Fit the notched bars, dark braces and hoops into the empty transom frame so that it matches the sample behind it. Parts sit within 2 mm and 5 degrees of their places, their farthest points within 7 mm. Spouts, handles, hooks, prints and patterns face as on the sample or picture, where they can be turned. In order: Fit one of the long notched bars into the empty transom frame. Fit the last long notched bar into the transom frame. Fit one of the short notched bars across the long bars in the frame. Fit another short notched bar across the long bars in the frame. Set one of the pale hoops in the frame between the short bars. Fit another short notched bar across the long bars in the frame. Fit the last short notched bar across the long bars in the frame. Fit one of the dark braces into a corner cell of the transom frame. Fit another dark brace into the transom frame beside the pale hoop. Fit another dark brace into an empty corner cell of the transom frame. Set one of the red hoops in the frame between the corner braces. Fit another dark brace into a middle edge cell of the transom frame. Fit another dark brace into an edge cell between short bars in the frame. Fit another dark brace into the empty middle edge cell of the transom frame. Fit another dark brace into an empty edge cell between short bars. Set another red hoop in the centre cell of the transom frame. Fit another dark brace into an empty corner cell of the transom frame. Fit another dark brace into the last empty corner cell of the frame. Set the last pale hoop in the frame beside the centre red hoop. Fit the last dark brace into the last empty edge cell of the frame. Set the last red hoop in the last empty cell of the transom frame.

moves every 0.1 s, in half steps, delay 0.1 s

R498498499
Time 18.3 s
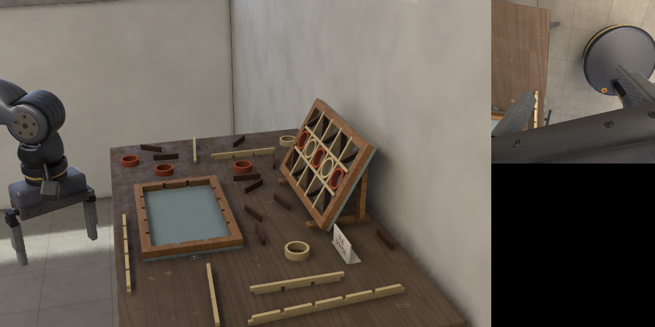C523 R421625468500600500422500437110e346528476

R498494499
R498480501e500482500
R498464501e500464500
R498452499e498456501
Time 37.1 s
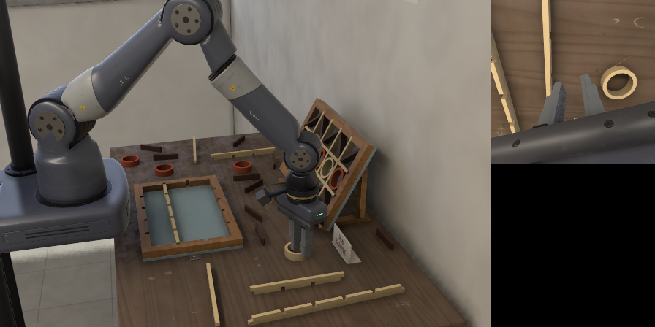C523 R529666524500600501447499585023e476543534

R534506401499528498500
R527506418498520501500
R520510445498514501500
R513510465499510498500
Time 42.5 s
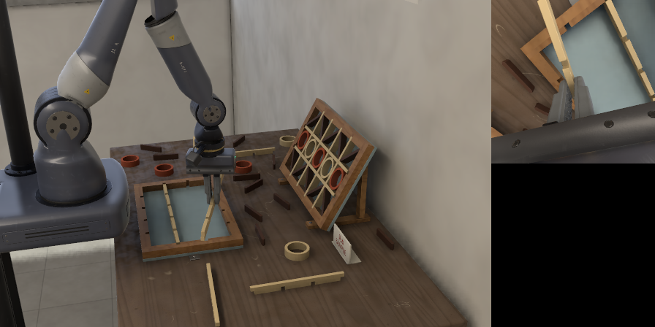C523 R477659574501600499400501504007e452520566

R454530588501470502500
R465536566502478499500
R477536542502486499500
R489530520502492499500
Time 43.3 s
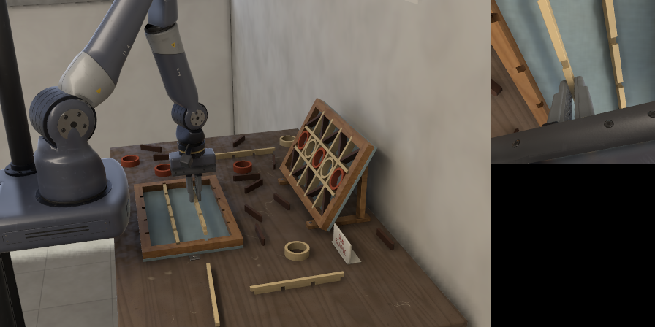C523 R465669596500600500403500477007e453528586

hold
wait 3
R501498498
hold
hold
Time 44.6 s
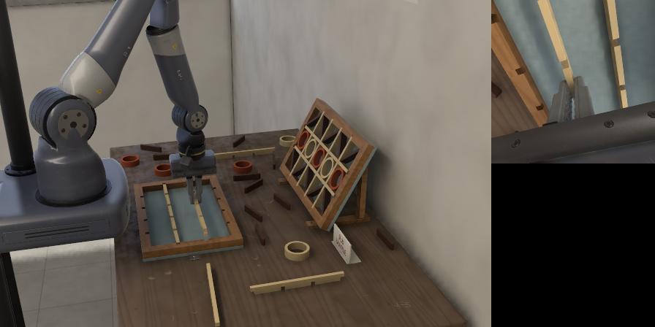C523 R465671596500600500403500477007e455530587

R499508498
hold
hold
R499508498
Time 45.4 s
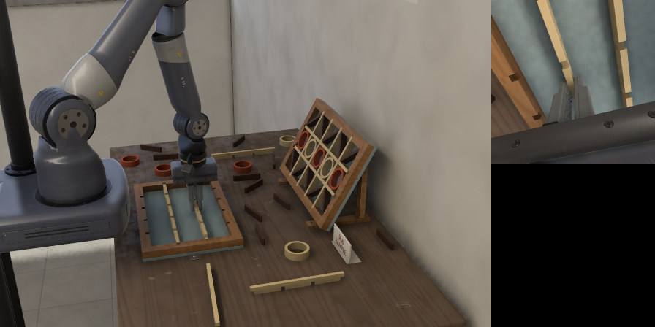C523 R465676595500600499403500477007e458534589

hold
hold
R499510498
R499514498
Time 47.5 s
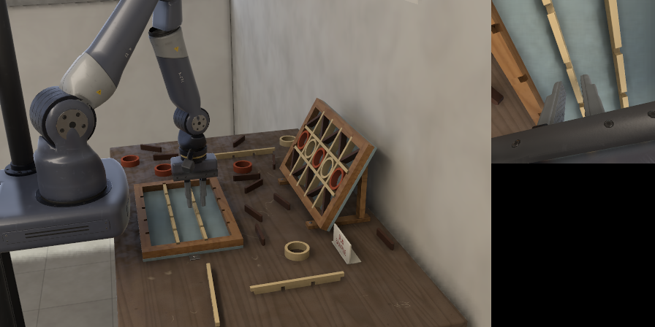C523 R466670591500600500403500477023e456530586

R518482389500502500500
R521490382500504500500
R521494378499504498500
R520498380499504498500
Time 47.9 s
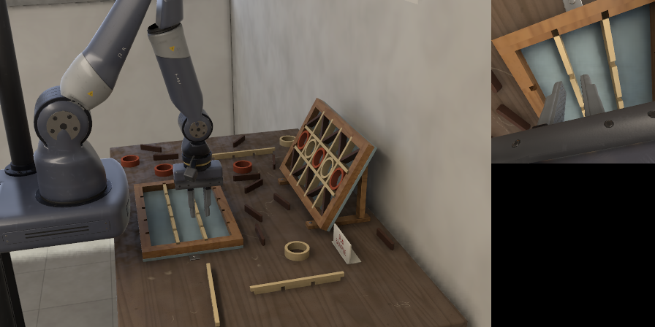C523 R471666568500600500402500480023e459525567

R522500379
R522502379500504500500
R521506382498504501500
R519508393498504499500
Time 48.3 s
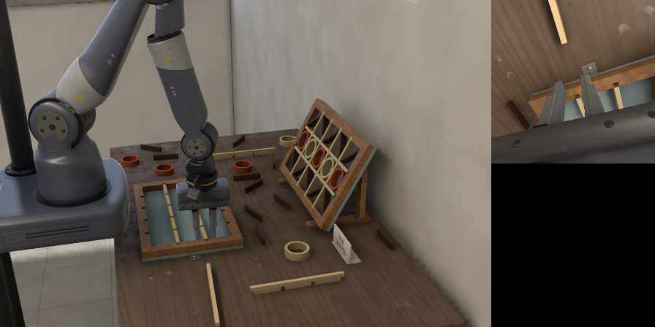C523 R476667542500600501401500483023e461525545

R515510415
R510512439
R506514463
R503508482
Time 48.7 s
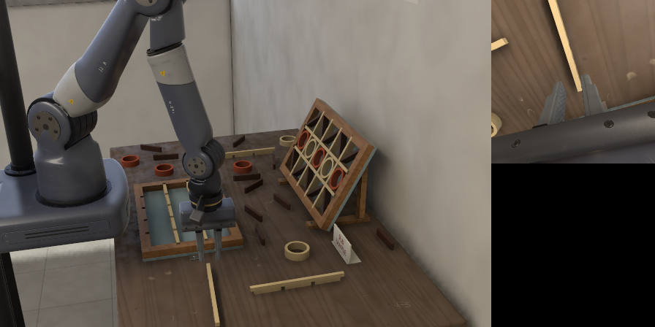C523 R479669525500600501401501484023e461528531

hold
R500500500
hold
hold
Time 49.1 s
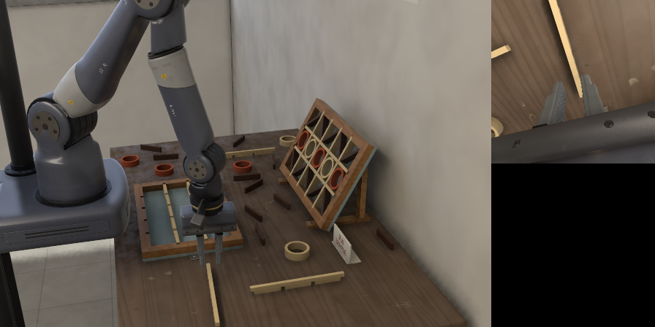C523 R479670524501600500401501484023e462529529

hold
hold
R499500502
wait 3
R501502475
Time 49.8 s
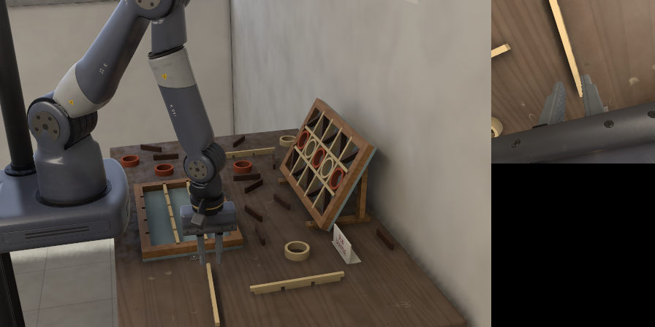C523 R479670524501600500401501484023e462529530

R502506449500502500500
R504516434
R504526432
R503532451
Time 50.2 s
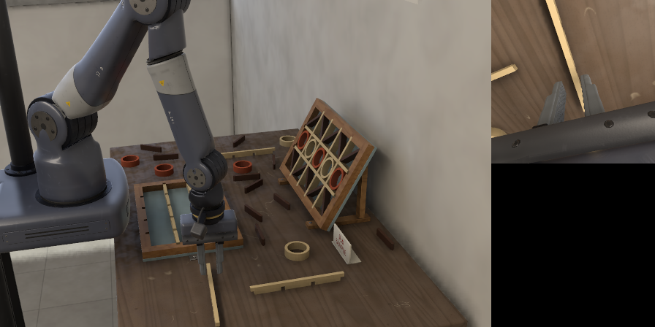C523 R480672515501600500401501485023e462531523

R501532475
R500526492
R498518499
R498508501
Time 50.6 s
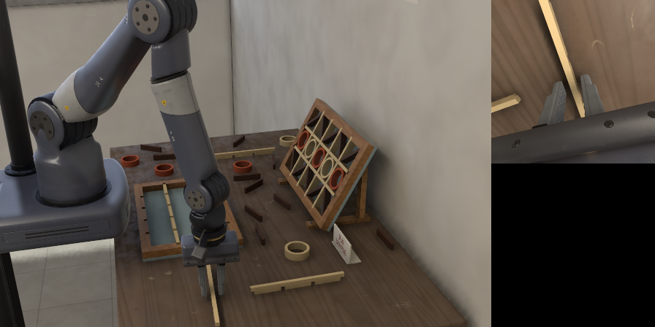C523 R481678508500600500401500485023e465538516

R500502500
hold
hold
R498498501500500500477
hold
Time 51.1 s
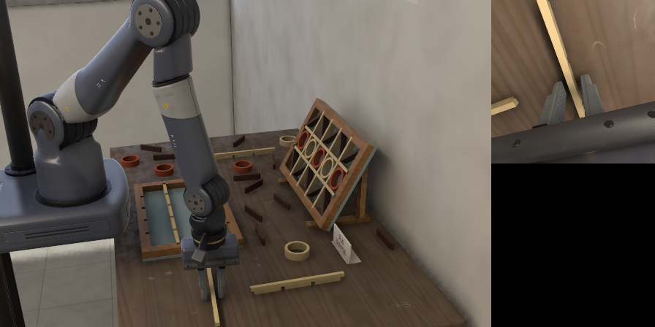C523 R481680508501600500401500485023e466539516

hold
R500500500
hold
hold
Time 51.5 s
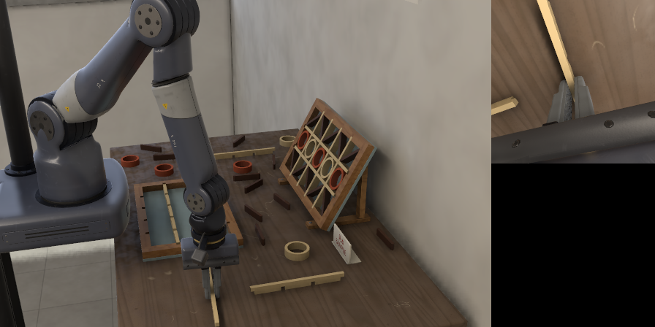C523 R481679508500600500401500485007e466539516

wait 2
R500482500
R497464505500498500500
R490456532500490500500
R483458565500480500500
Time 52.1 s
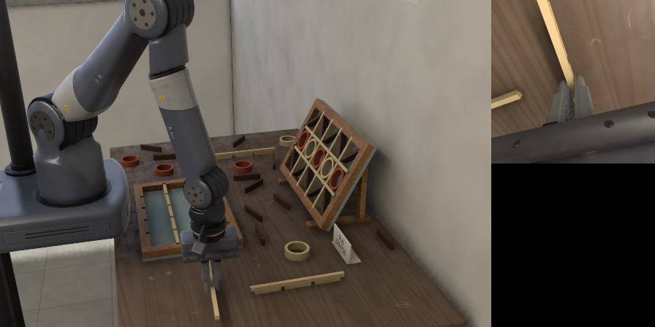C523 R480675509501600500401501483007e464535517

R477468596500464500500
R471482612500450500500
R469488617500442500500
R468492615502440499500
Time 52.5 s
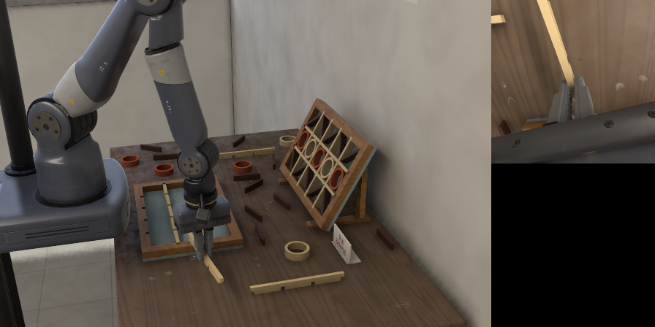C523 R475669530501600499411500454007e462528532

R470496608502438499500
R474496605502438499500
R474498605500438500500
R472500606500438500500
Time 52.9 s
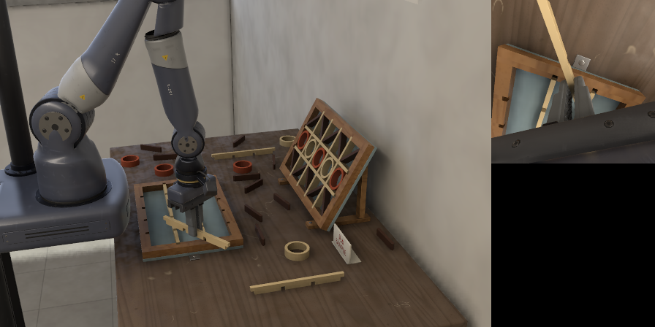C523 R468668554501600500441500419007e462525551

R470500608501438502500
R473500610502438501500
R472504614502438501500
R470506614502442499500
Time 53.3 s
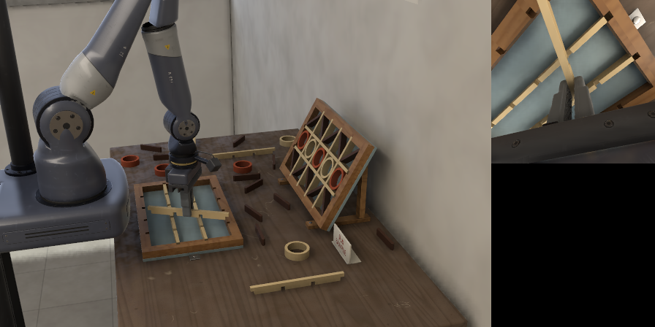C523 R462668577501600500484500401007e457525572

R473506603502452499500
R478508590500462500500
R484512563501474502500
R490512538502484501500
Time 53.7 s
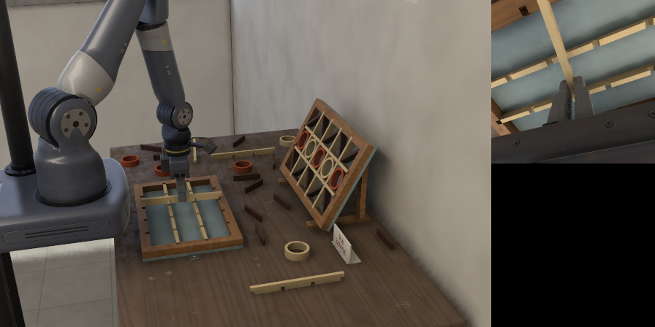C523 R456669598501600499518499402007e449527590

R496508516
R499502504500498500500
hold
hold
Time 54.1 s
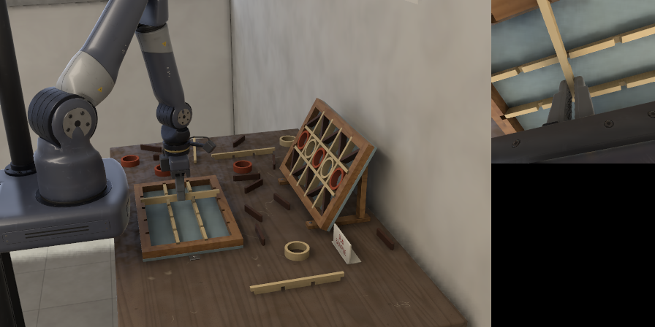C523 R455671602500600500522500403007e448529594

hold
hold
R501498496
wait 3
R501506498
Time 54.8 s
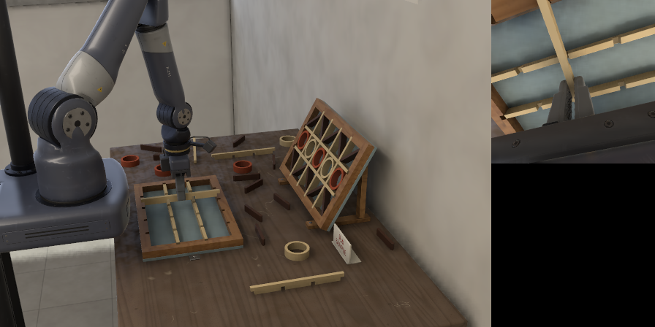C523 R455671602500600500522500403007e448529594

R501512498500498500500
R501514498
R499510498
hold
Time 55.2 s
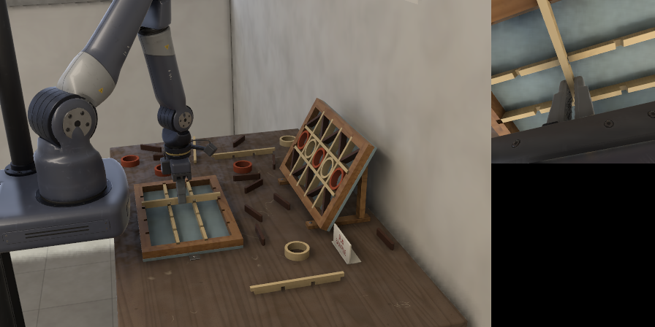C523 R456673602500600500523500403007e449531595

R499500498
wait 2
R499506498
R499512498
R499516498
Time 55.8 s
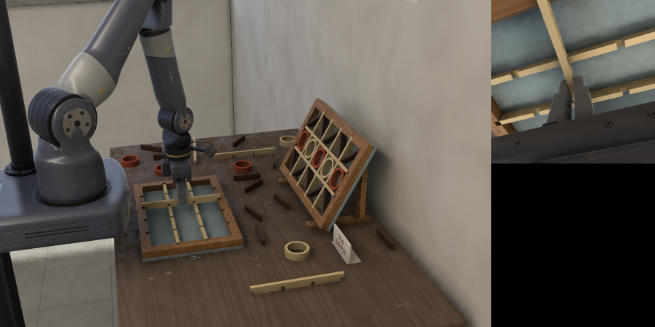C523 R456674602500600500523500403007e450532596

R499518498
R499514498
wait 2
R499504498
R499496498
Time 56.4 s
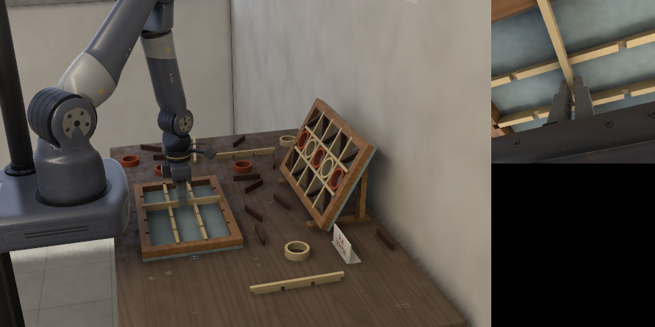C523 R456675602501600500523500403007e451533597

R500494500
R500496500
R499502498
R499506498
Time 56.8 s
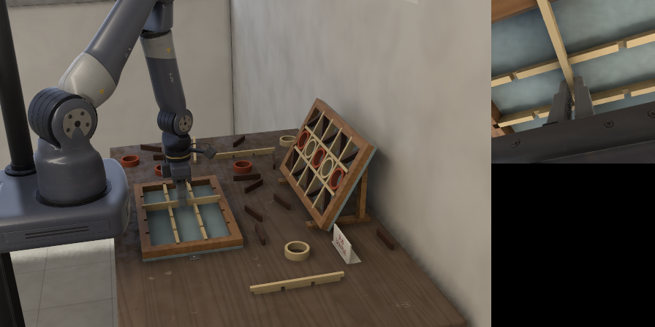C523 R456675602501600500523500403007e451533596

R499508498
R499510498
hold
hold
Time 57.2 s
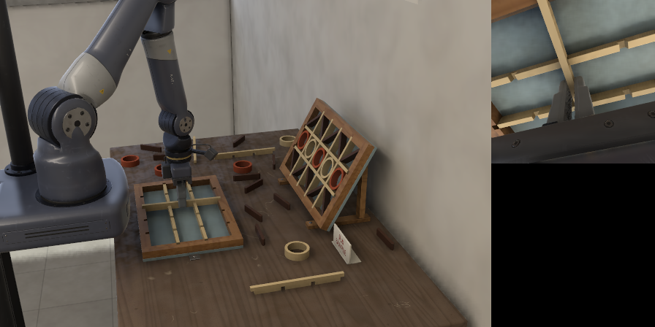C523 R456676602500600500523500403007e451534597

R499512498
R499516498
R499516498
R499520498
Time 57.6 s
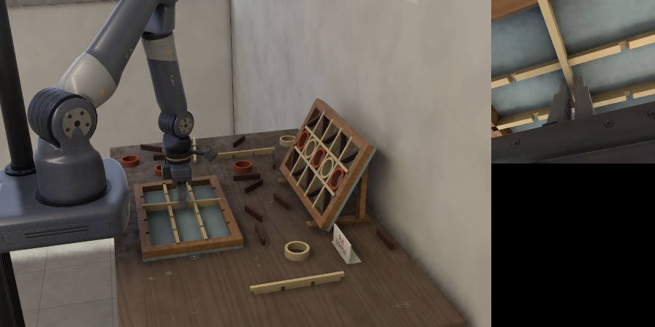C523 R456677602500600500523500403007e452534597

hold
hold
hold
R500514494
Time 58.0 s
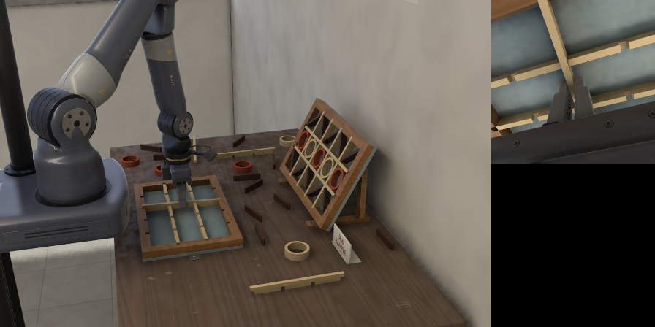C523 R456677602501600500523500403007e452534598

R500510492
R500508492
hold
R499508498
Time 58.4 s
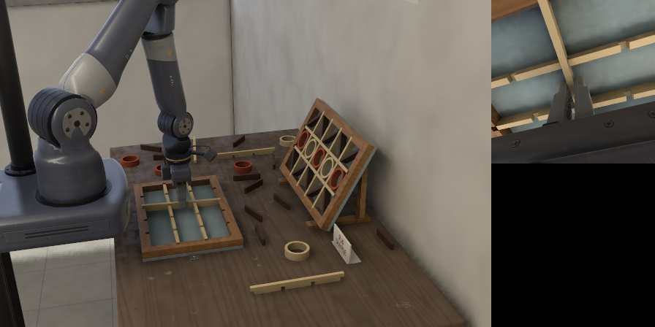C523 R456677602501600501523501403007e452534597

R499508502
R497508503
R499508502
R498510501
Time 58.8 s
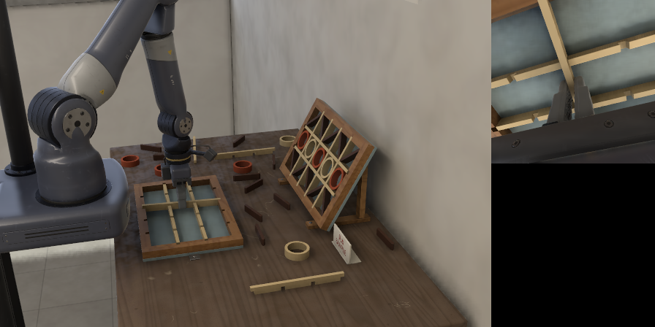C523 R456677602501600500523500403007e452534598

R499512498
R499516496
R499518496
hold
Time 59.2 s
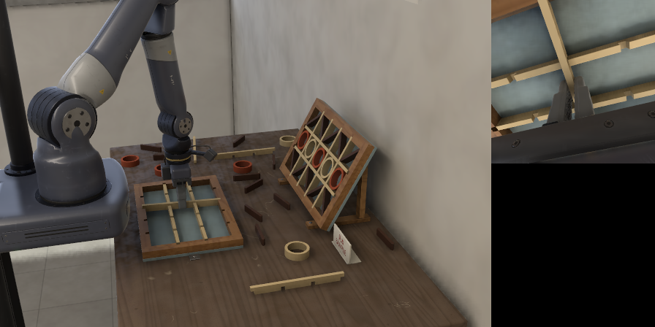C523 R456677602501600500523500403007e452534598

hold
R494514500
R490510501
hold
R490508501
